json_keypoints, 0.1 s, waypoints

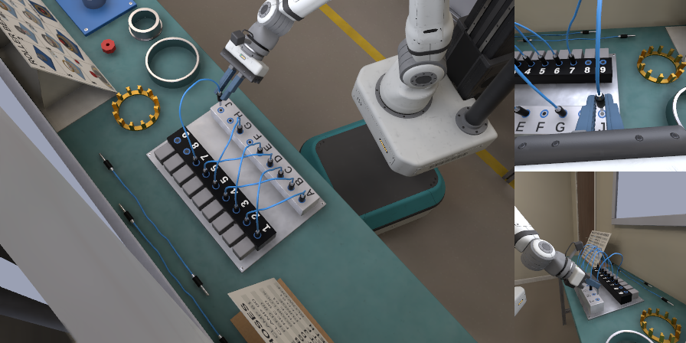R 576 -91 124, 74 30 -61, 38 -92 0, 13. Base. Camera 760 547 1195, -16 -35 -92, -93 37 2
{"arm": {"points": [487.6, -127.2, 196.4, 569.7, -76.1, 123.5, 582.1, -106.2, 123.6]}, "base": [0.0, 0.0, 0.000]}

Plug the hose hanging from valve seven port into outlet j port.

{"arm": {"points": [486.5, -126.9, 189.8, 570.8, -81.2, 116.9, 578.7, -100.1, 117.1]}}
